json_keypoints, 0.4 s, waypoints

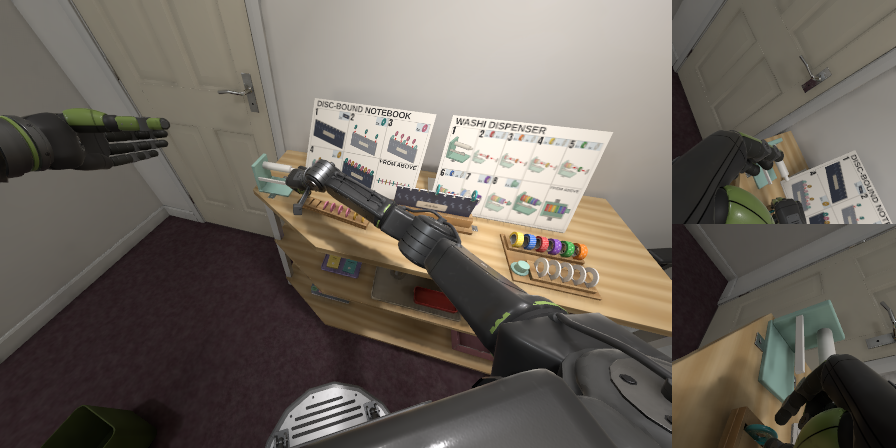R 718 -56 53, 43 -22 -88, 68 72 16, 4, tips 15 33 124, 16 61 125, 6 44 74, -10 40 66, -21 39 60. L 522 172 389, 39 -90 -20, -83 -43 35, 96, tips 15 12 123, 21 -106 124, 4 -106 125, -13 -107 122, -28 -104 102. Base. Camera 101 -18 545, 66 -17 -73, -24 -97 0
{"right": {"points": [665.8, -29.7, 158.0, 709.4, -64.6, 51.0, 725.8, -47.0, 54.8], "thumb": [14.6, 32.9, 124.3], "index": [15.5, 61.0, 124.9], "middle": [6.2, 43.6, 73.9], "ring": [-9.7, 40.4, 66.1], "little": [-21.2, 39.0, 59.6]}, "left": {"points": [475.6, 280.4, 412.6, 473.9, 147.2, 408.7, 570.4, 197.7, 368.7], "thumb": [15.0, 12.0, 123.1], "index": [21.1, -105.6, 124.2], "middle": [4.0, -106.2, 125.3], "ring": [-12.6, -106.9, 121.5], "little": [-28.2, -104.4, 102.2]}, "base": [0.0, 0.0, 0.000]}

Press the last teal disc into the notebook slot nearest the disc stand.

{"right": {"points": [665.4, -29.2, 145.7, 709.7, -64.4, 39.2, 726.1, -47.0, 43.0], "thumb": [14.7, 32.8, 124.3], "index": [15.4, 60.9, 124.9], "middle": [6.1, 44.1, 73.5], "ring": [-9.7, 40.5, 66.2], "little": [-20.9, 38.9, 59.5]}, "left": {"points": [475.6, 280.3, 412.9, 473.9, 147.1, 408.7, 570.4, 197.6, 368.7]}}
